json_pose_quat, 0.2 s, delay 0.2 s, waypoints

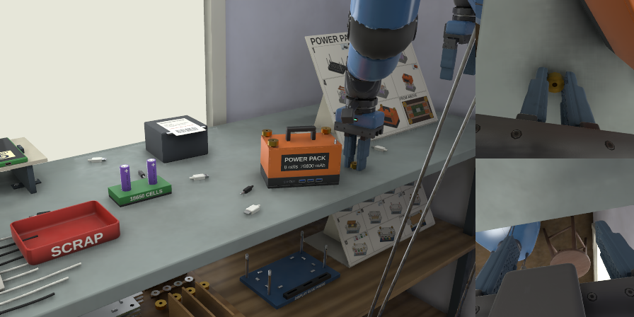R 351 -443 189, 0 0 -100, 0 -100 0, 94. L 385 -124 14, 0 0 -100, 98 21 0, 20. Base. Camera -272 706 417, 75 -56 -36, -60 -80 0
{"right": {"position": [0.351, -0.443, 0.189], "rotation": [0.000, 1.000, 0.000, 0.000], "gripper": 0.094}, "left": {"position": [0.385, -0.124, 0.014], "rotation": [0.001, -0.628, -0.779, -0.001], "gripper": 0.020}, "base": [0.000, 0.000, 0.000]}

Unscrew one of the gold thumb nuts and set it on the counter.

{"left": {"rotation": [0.001, -0.627, -0.779, 0.000], "gripper": 0.032}}
